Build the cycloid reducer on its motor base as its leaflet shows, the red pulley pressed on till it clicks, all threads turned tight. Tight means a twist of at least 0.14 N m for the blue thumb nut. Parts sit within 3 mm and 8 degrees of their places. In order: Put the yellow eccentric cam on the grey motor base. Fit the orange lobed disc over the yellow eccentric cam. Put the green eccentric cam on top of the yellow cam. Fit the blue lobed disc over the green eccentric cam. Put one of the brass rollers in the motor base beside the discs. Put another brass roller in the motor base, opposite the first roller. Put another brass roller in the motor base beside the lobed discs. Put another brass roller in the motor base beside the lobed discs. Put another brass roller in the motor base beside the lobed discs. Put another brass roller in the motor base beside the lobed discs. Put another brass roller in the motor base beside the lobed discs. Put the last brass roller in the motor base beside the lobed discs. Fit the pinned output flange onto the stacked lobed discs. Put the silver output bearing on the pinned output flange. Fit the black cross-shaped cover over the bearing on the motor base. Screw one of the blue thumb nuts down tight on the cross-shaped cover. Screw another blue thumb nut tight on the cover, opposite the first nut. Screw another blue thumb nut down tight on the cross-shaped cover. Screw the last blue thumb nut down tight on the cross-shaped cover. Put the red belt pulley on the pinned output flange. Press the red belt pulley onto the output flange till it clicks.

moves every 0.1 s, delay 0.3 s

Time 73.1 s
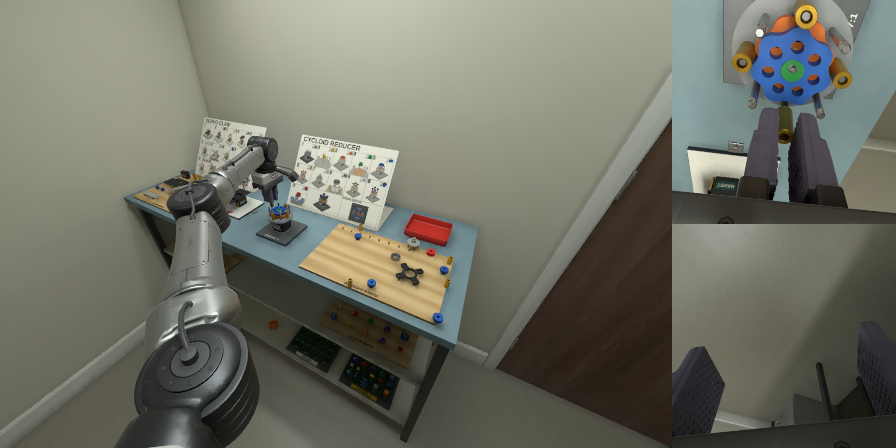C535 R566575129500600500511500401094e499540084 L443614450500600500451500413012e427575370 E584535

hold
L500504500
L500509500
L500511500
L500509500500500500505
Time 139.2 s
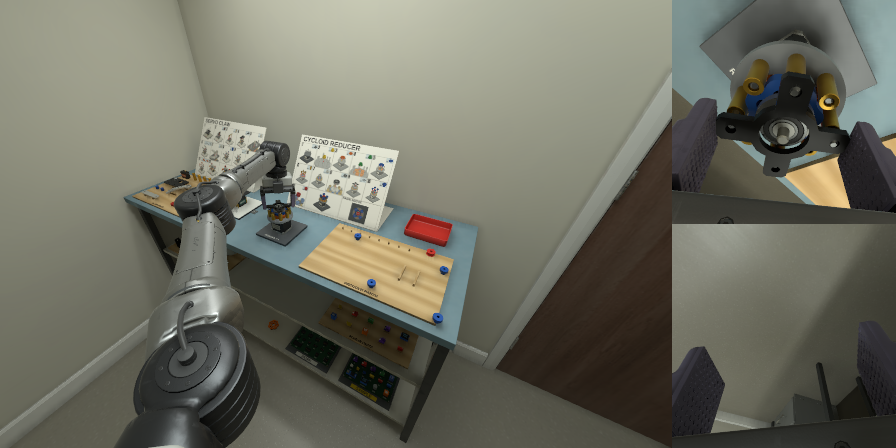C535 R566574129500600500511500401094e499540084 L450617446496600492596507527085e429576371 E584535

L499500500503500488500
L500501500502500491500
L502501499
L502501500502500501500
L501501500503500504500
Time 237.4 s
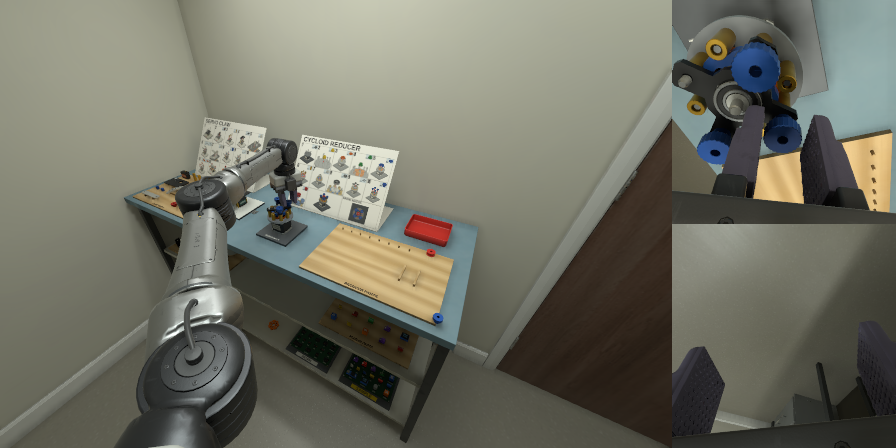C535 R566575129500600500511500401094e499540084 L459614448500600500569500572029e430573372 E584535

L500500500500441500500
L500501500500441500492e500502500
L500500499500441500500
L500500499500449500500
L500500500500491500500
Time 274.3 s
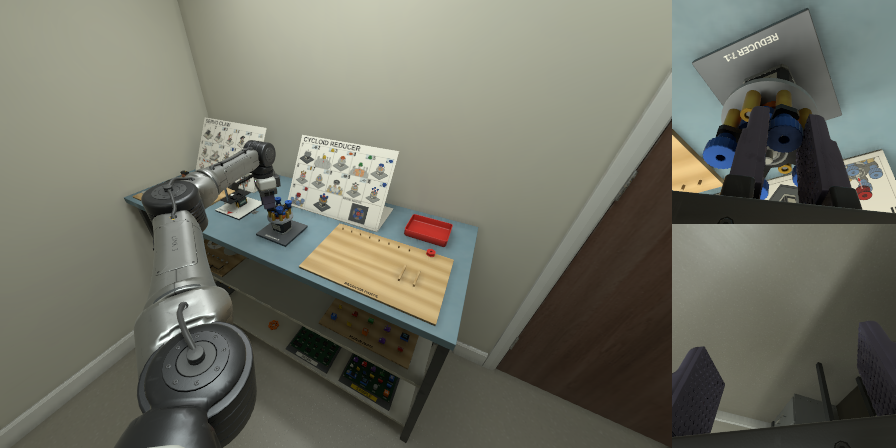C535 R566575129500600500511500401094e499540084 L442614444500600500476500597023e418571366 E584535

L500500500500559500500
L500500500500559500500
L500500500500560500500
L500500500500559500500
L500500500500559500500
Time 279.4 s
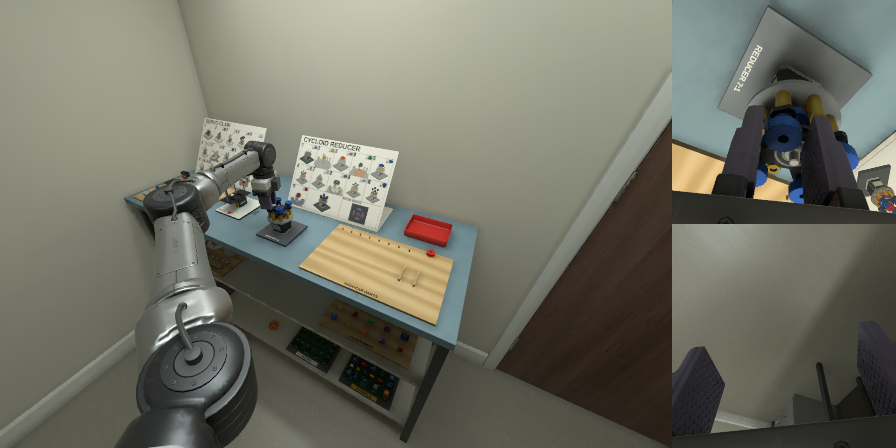C535 R566575129500600500511500401094e499540084 L442615444500600500506500600025e418572366 E584535

L500500500500560500495
L500500500500559500500
L500500500500559500500
L500500500500559500490
L500500500500559500500
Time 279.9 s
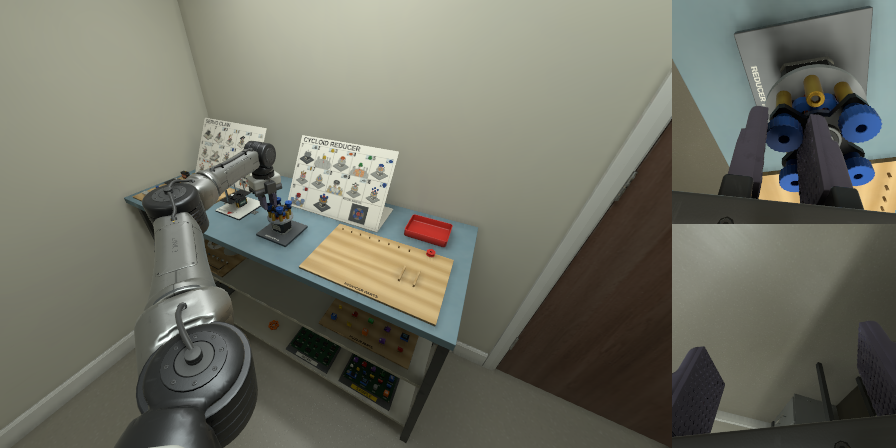C535 R566575129500600500511500401094e499540084 L442615443500600500583500555024e418572366 E584535

L500500500500555500500
L500500500500535500500
hold
hold
hold
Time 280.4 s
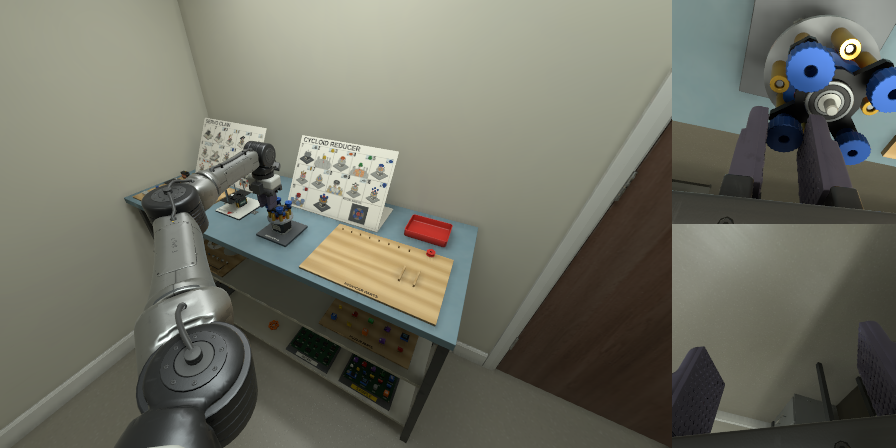C535 R566575129500600500511500401094e499540084 L442615443500600500587500451024e418572365 E584535

L501500500500525500500
L501500500500550500500
L500500500500558500500
L500500500500559500500
L500500500500559500500
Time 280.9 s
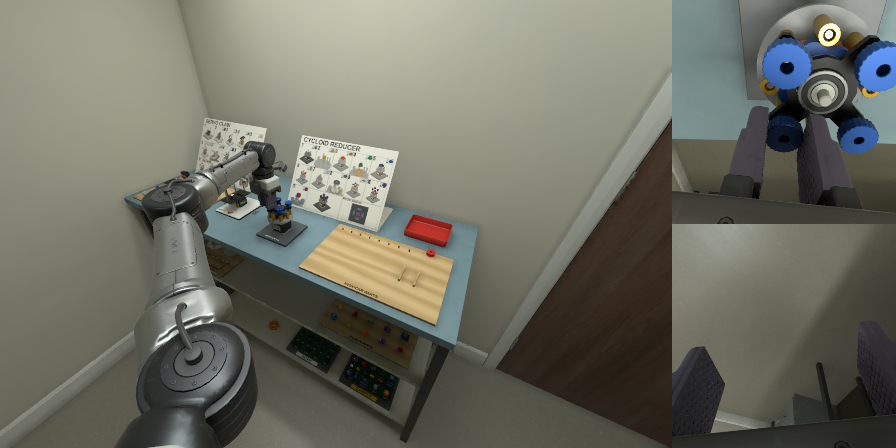C535 R566575129500600500511500401094e499540084 L442615443500600500572500430024e418572365 E584535

L501500500500559500500
L501500500500559500500
L501499500500556500500
L500499500500535500500
L500500501500512500500
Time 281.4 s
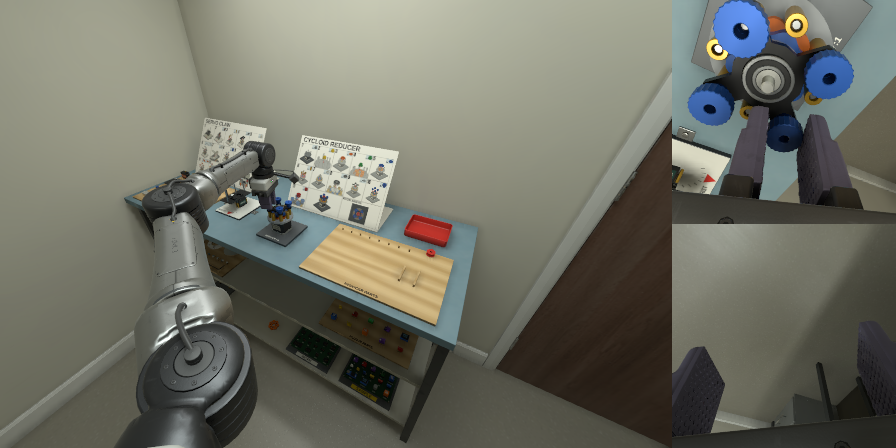C535 R566575129500600500511500401094e499540084 L442615444500600500470500405024e418572366 E584535

L500500501500502500490
L500500501501500500490
L500500501501499500490
L500500501500499500500
hold
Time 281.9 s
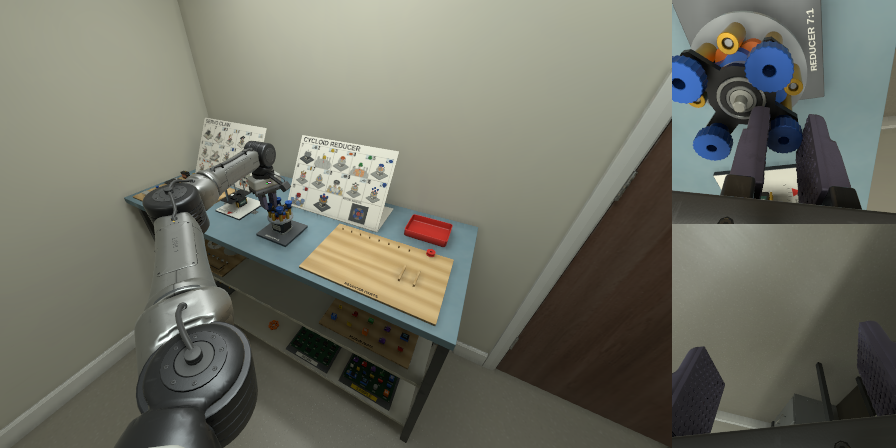C535 R566575129500600500511500401094e499540084 L442615443500600500425500434022e418572366 E584535

hold
L500500501500524500500
L500500501500545500500
L500500501500534500500
L500500500500513500490
L500500500500503500490
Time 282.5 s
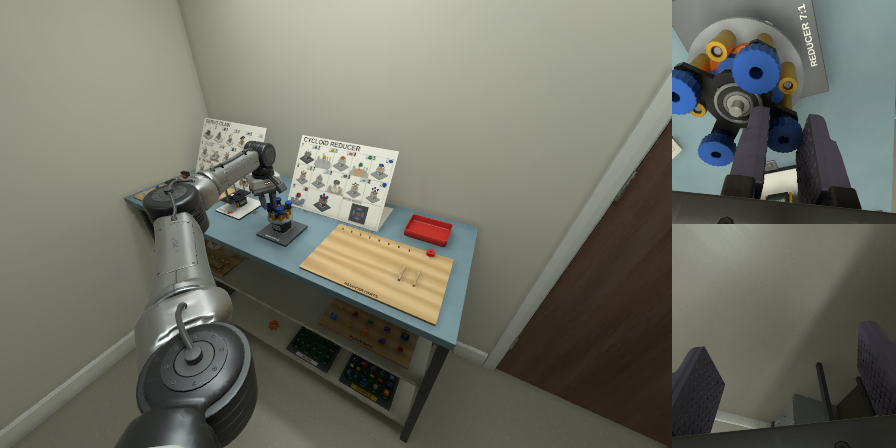C535 R566575129500600500511500401094e499540084 L442615444500600500408500462024e418572366 E584535

L500500500500501500490
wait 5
L500500500500500500510
L501500500500500500505
hold
hold
hold
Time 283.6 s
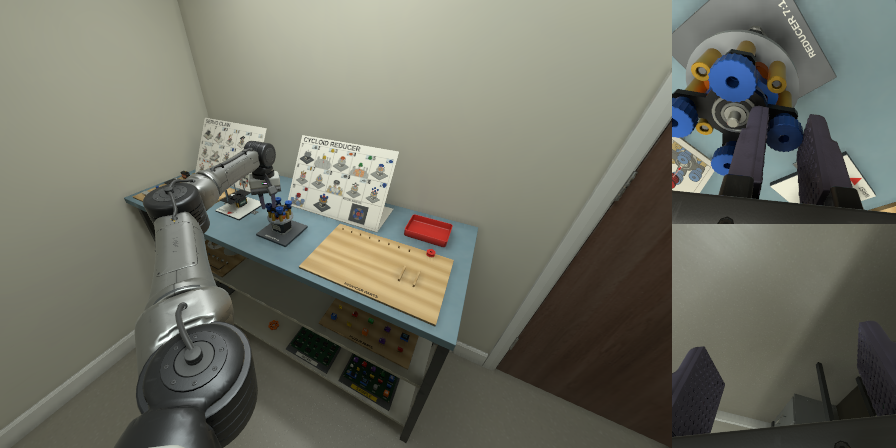C535 R566575129500600500511500401094e499540084 L442615444500600500404500472024e418572366 E584535

hold
hold
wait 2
L500492500
L504485499
L517487496501501500500
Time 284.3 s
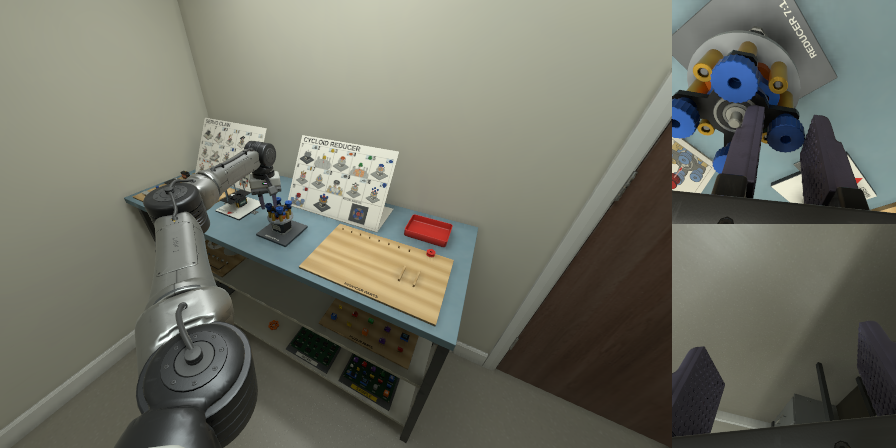C535 R566575129500600500511500401094e499540084 L442615444500600500404500472029e418572366 E584535

L533493492500503500510
L547500489500504500500e511504507
L555504487500504500500
L559505486500505500500
L558505487500505500500
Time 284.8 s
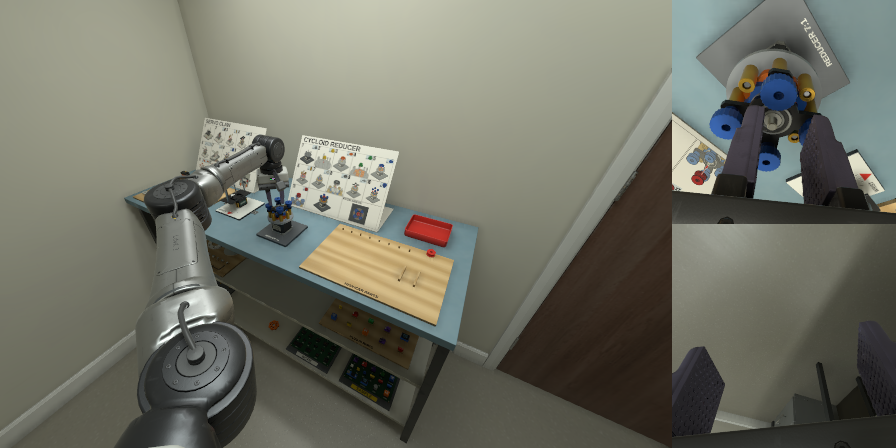C535 R566575129500600500511500401094e499540084 L452610441500600500403500475029e419571366 E584535

L559506487500506500500
L558506486499506499500
L558506486499506499500
L558506486500507500500
L559506486500507500500
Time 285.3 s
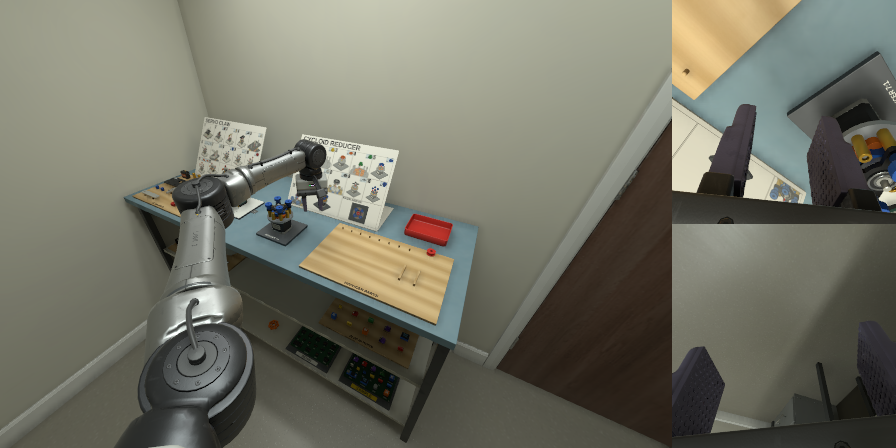C535 R566574129500600500511500401094e499539084 L487612433500600500401500485039e433572373 E584535

L559506487500507500500
L559506487500507500500
L558506486500507499500
L558506486500507499500
L558506487501506500500
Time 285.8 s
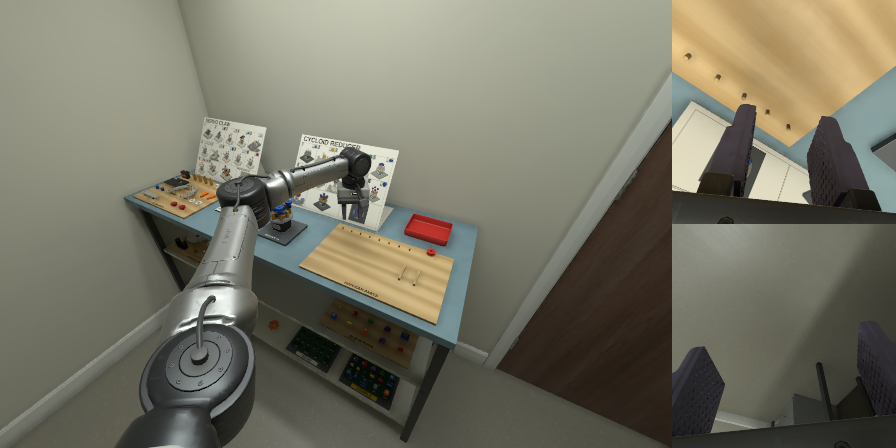C535 R566574129500600500511500401094e499539084 L520616426499600500400499498039e454575378 E584535

Re500499500 L558506486501506500500e551504497
L558506486500506500500e553502493
L559505487500506500500e556502488
L557508487500505500500
L553513487500504499500
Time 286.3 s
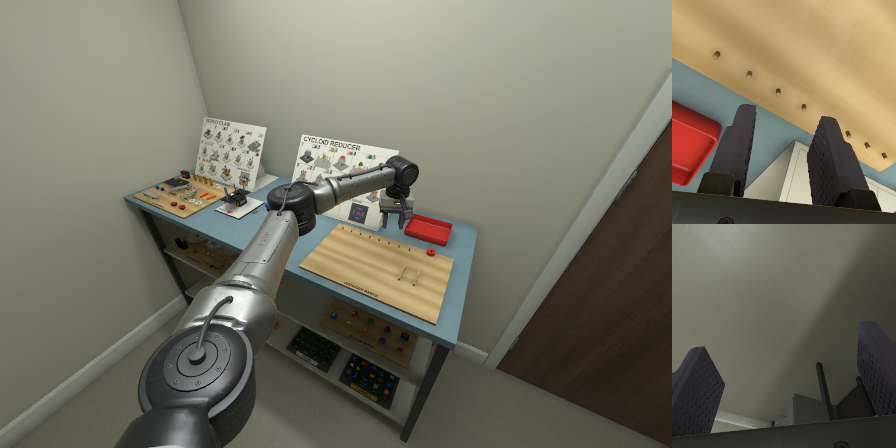C535 R566574129500600500511500401094e499539084 L548619419500600500400500510039e475578378 E584535

L546520489501504499500
L529523493501503500500
L513522497
L502514501
L500505501
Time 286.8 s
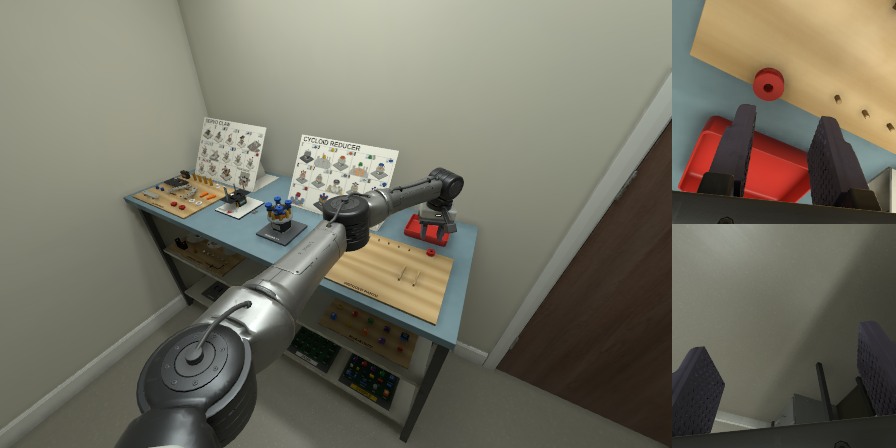C535 R566574129500600500511500401094e499539084 L577626412500600500402500518039e506580368 E584535

hold
hold
L500509501
L500518501
L500521500
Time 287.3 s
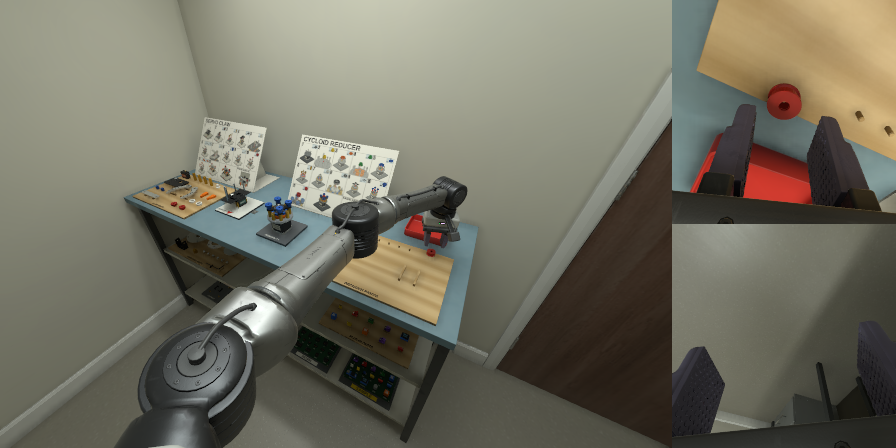C535 R566574129500600500511500401094e499539084 L579631412500600500402500519039e511583366 E584535

L500518500
L500511500
hold
hold
L500500500500500500481
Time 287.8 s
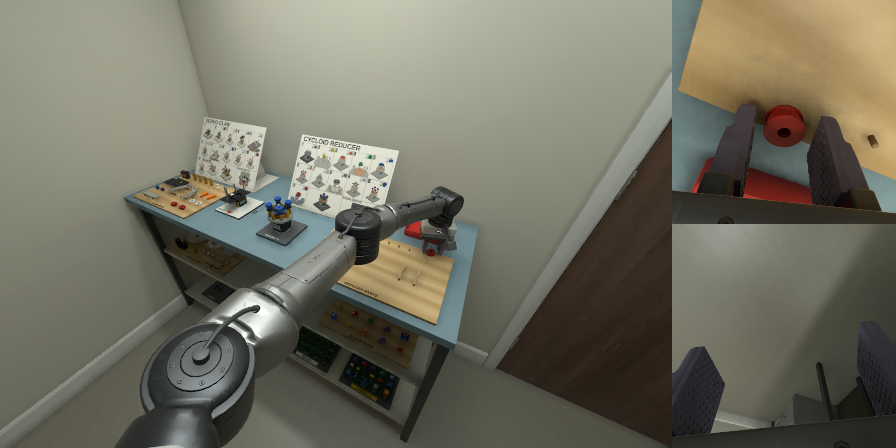C535 R566574129500600500511500401094e499539084 L578639412500600500402500519039e512586365 E584535

L500500500
hold
hold
hold
hold
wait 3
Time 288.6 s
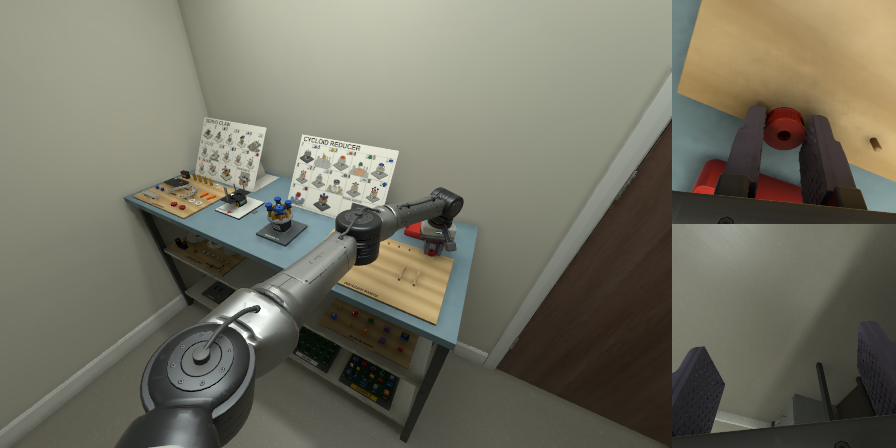C535 R566574129500600500511500401094e499539084 L579640412500600500402500519027e512587364 E584535

L500500500500500500490
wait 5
L499487500
L495474501500498500500
L482467506500494500500
L466467510500491500500e458485521
L451474513499488500500e447486523
L443483515499486500500
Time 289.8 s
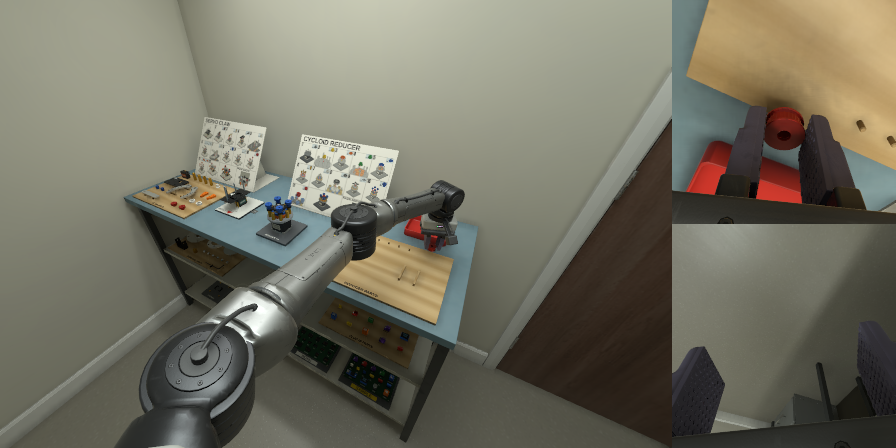C535 R566574129500600500511500401094e499539084 L577632413500600500401500516026e510585366 E584535

L440489515499484500500
L439491515499483500500
L439491516500482500500
L439490517500481501500
L440490516499481501500
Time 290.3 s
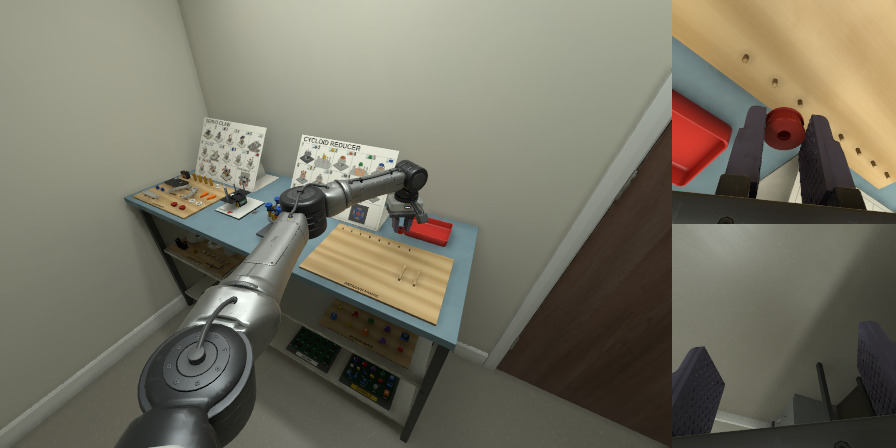C535 R566575129500600500511500401094e499540084 L545621421501600500401501487026e476578378 E584535

L440491516499481500500
L440491516500480500500
L440491516500480500500e460496494
L440491516500481500500e463498492
L440491516500481500500e466496491
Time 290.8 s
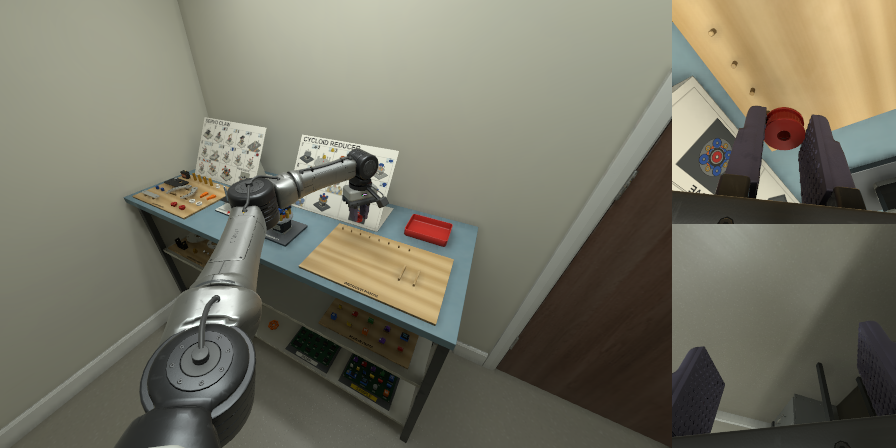C535 R566575129500600500511500401094e499540084 L515616429500600500410500456026e454575378 E584535

L440490516500482500500e470495491
L440490516500483500500e474498492
L439491516500485501500e476497490
L441492516500486501500
L445494515500488500500
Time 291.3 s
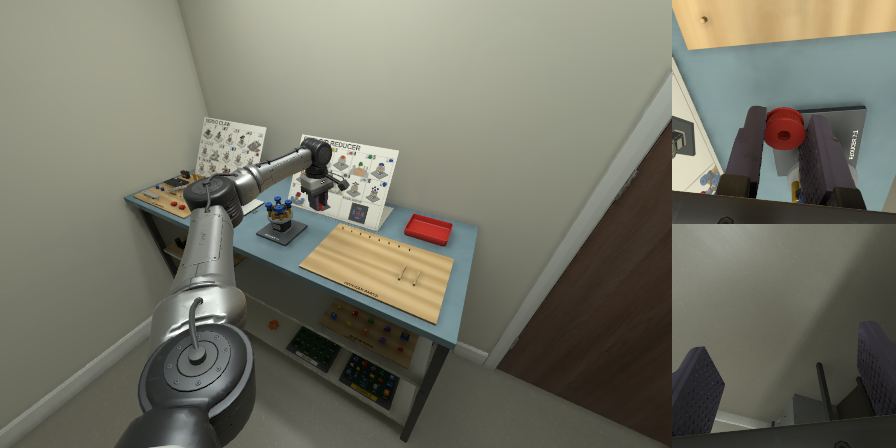C535 R566574129500600500511500401094e499539084 L482610438501600500432500427026e434572373 E584535

L451497513500491500500
L467505508500494501500
L484510504500497501500
L495508502
hold
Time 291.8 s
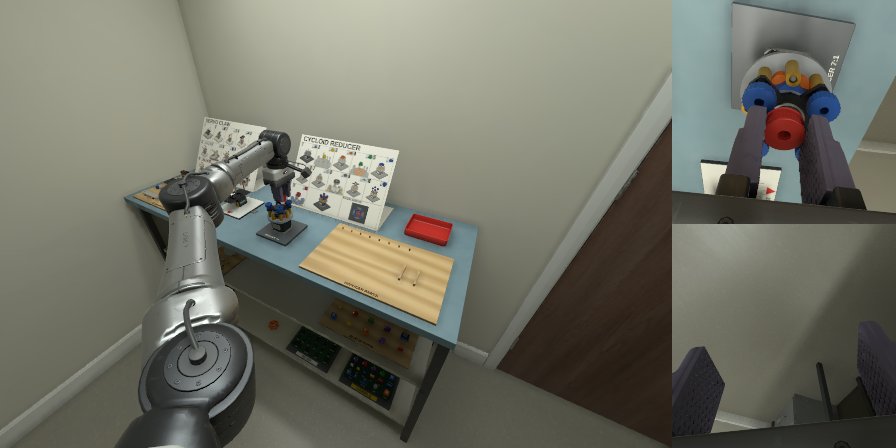C535 R566574129500600500511500401094e499539084 L453608445500600500450500414026e425570369 E584535

hold
hold
L500502500
L500503499
L500504499
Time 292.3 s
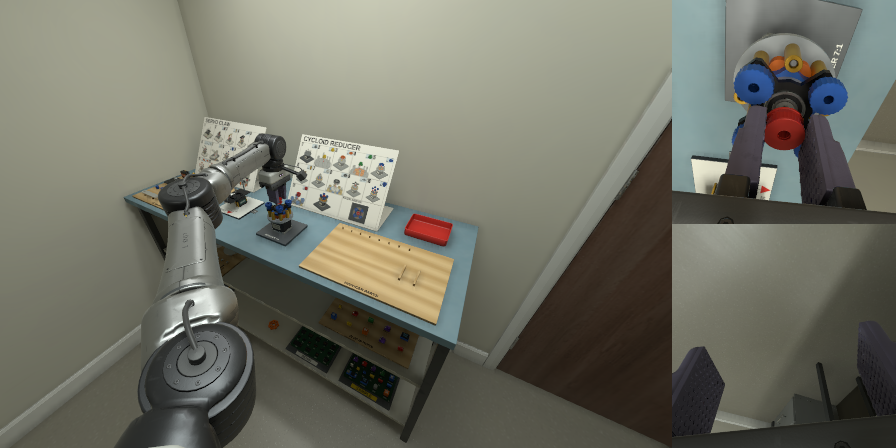C535 R566574129500600500511500401094e499539084 L450610446500600500451500413026e424571369 E584535

L500504500
L500503500
L501503500
hold
hold
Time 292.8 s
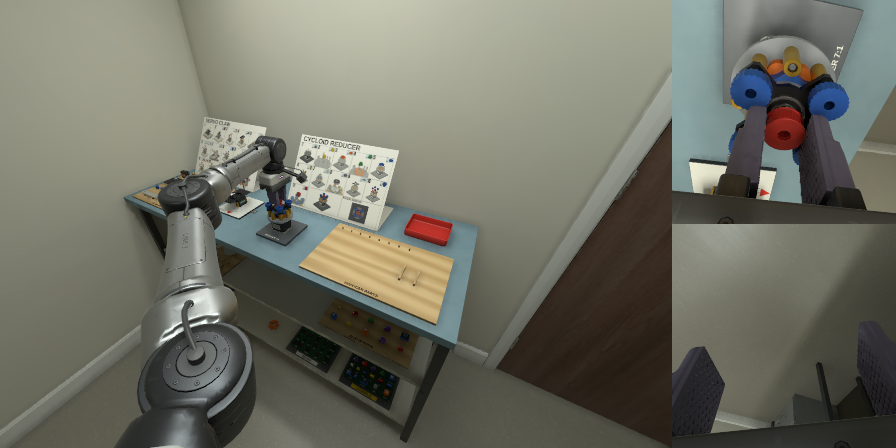C535 R566574129500600500511500401094e499539084 L450612446500600500451500413026e424571369 E584535

hold
hold
L500501500500500500510
L500501500500500500505
hold
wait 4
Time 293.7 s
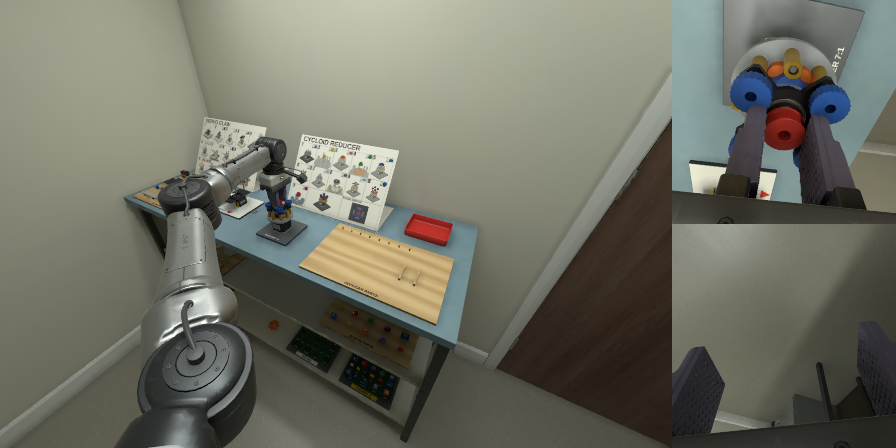C535 R566574129500600500511500401094e499539084 L450612446500600500451500413031e424571369 E584535

hold
L500499500
L500497500500500500469
hold
hold
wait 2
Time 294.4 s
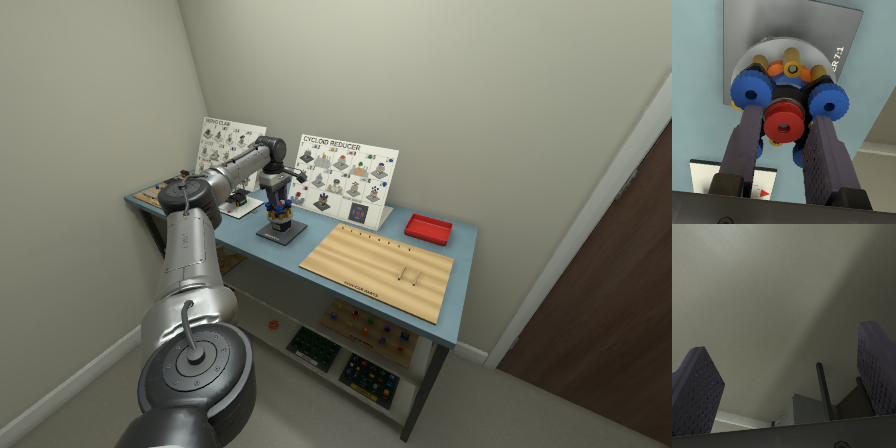C535 R566574129500600500511500401094e499539084 L450612446500600500451500413031e424571369 E584535

hold
hold
hold
hold
L500503500
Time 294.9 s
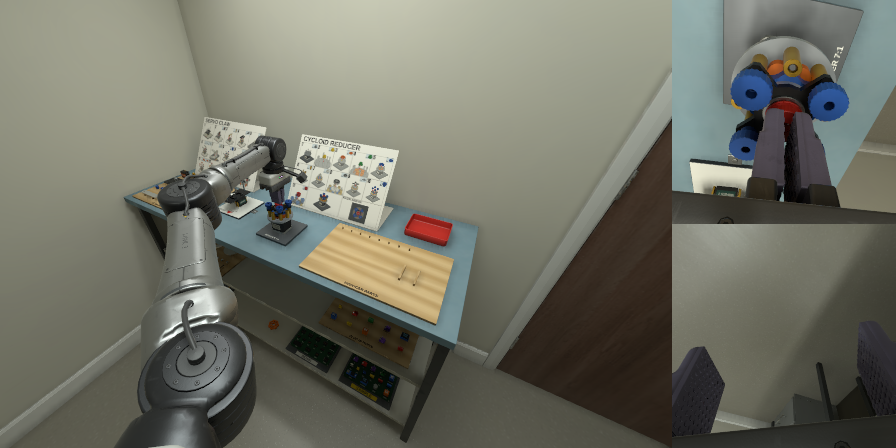C535 R566574129500600500511500401094e499539084 L450612446500600500451500413000e424571369 E584535

L500507500
L500508500
L500507500
L500511500
L500513499
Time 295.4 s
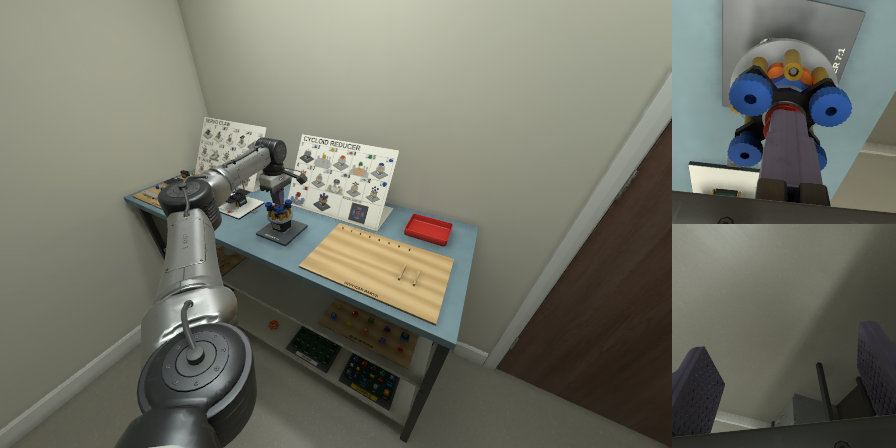C535 R566574129500600500511500401094e499539084 L450613446500600500451500413000e424572369 E584535

hold
hold
hold
L500505499
L500496499501500500540
L500485500501500500540
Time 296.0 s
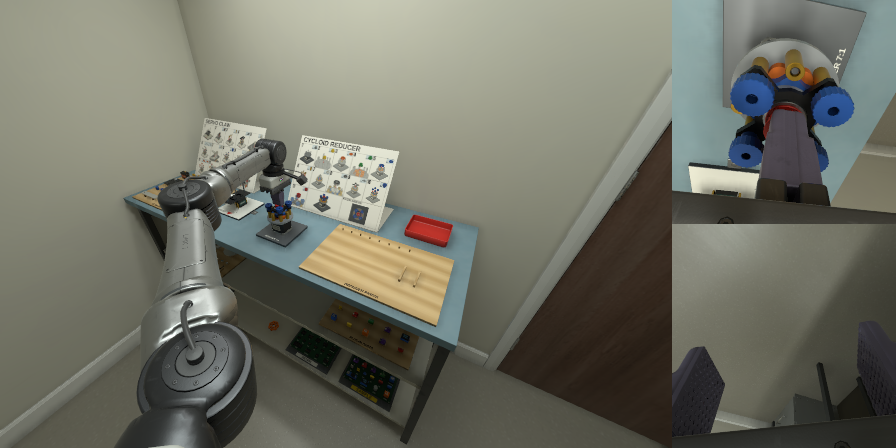C535 R566575129500600500511500401094e499540084 L450614446500600499451500413000e424572368 E584535

L497474502501500500540
L489472507500500500540
L480477511500500500540
L479486512500500500540
L482494511500500500540
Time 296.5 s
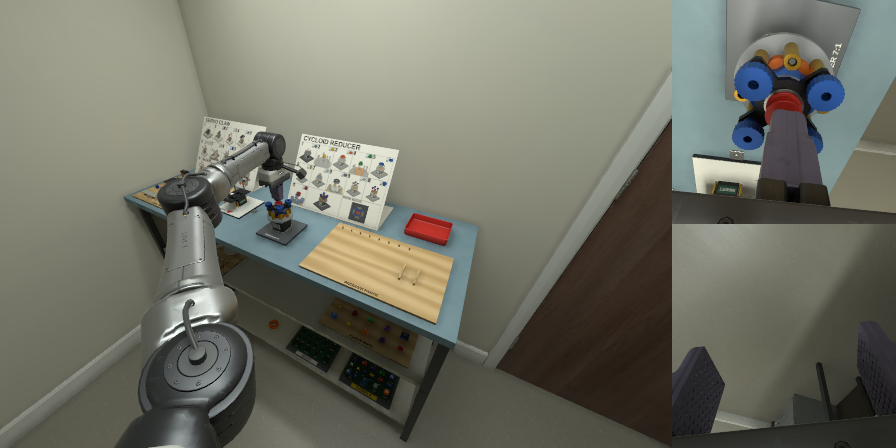C535 R566574129500600500511500401094e499539084 L449605447500600500451501413000e425569369 E584535

L489498507500500500540
L496500502500500501540
L499501500500500501540
L500501500500500500540
L500500500500500500535
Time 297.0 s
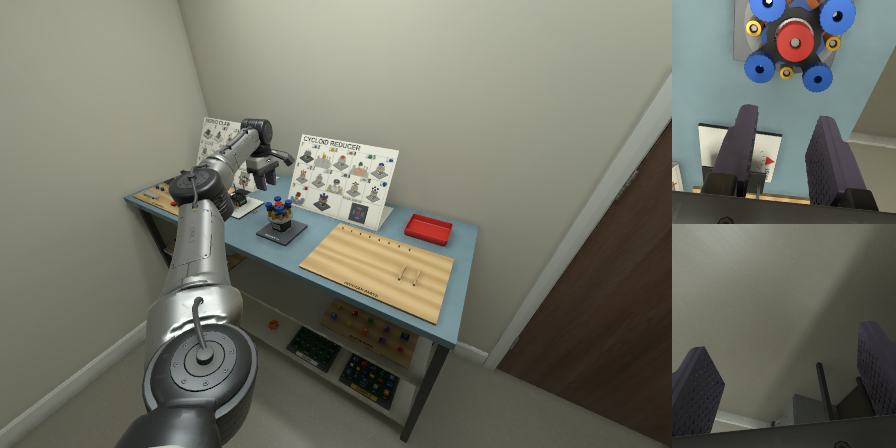C535 R566574129500600500511500401094e499539084 L441600451501600500451500413041e431567371 E584535

hold
L500500500
hold
hold
hold
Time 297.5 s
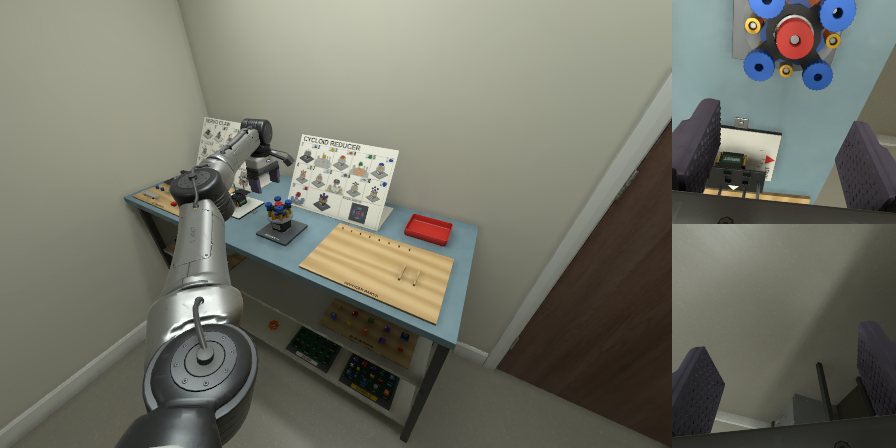C535 R566574129500600500511500401094e499539084 L440600451500600500451500413090e431567371 E584535

hold
hold
hold
hold
hold
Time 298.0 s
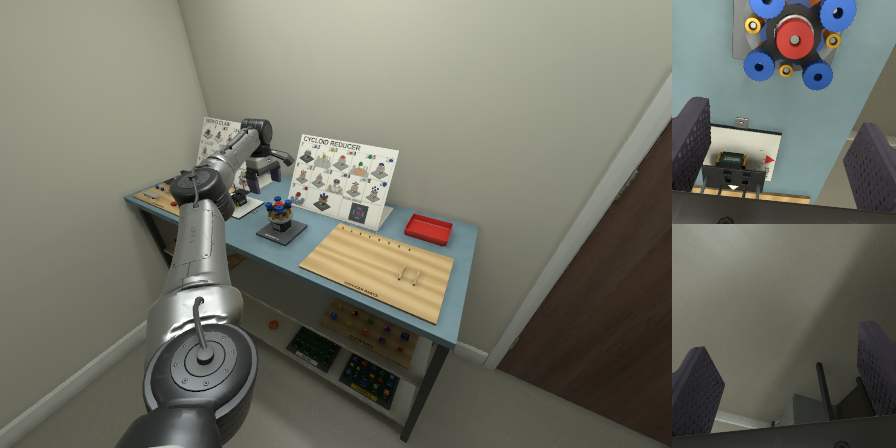C535 R566574129500600500511500401094e499539084 L440600451500600500451500413094e431567371 E584535

hold
hold
hold
hold
hold
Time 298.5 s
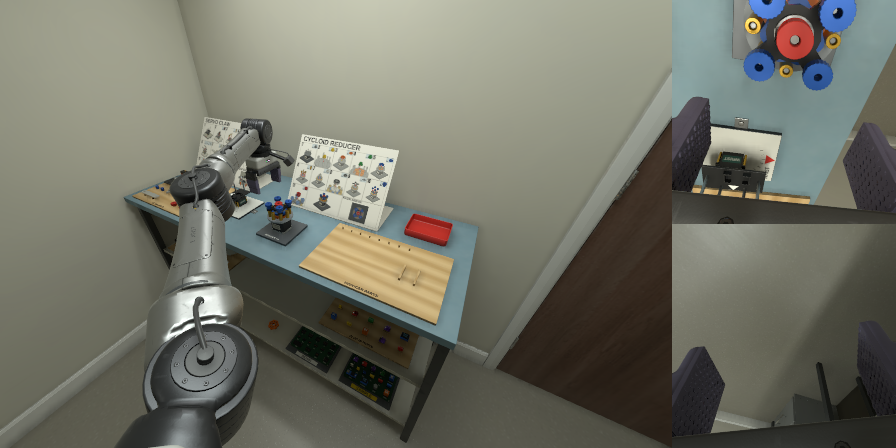C535 R566574129500600500511500401094e499539084 L441600451500600500451500413094e431567371 E584535

done
